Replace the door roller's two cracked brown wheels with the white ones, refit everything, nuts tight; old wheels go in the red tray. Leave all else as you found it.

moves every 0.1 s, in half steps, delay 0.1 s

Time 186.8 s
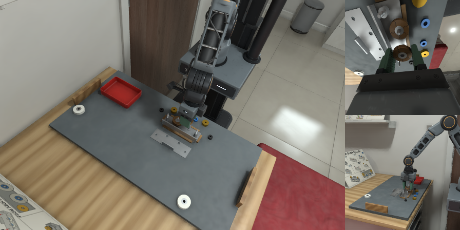C551 R533664377500600500553500585041e552553433

R383488567
R379492569
R379496569
R379502569
R377504570
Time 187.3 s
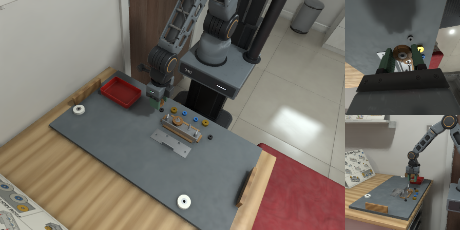C551 R504661393501600499553500585041e541552442

R379508569502502502500
R383512567
R392520563
R418524547
R447524531
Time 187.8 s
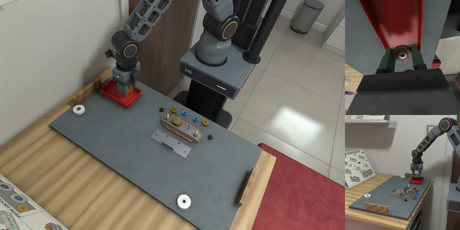C551 R473663410501600500554500584041e526557446

R474516513
hold
hold
hold
hold
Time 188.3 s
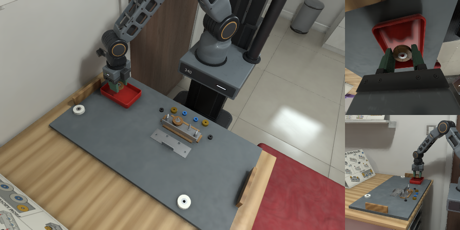C551 R466667414500600500554500584041e521560446

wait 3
R500512500
R500524502
R500530502
R500530500
R500526500
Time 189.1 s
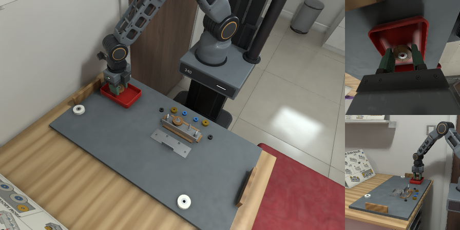C551 R466672415501600500554500584041e519562445

R500522500
R500516500
R500510500500500500510
R500504500500500500506
R500502500
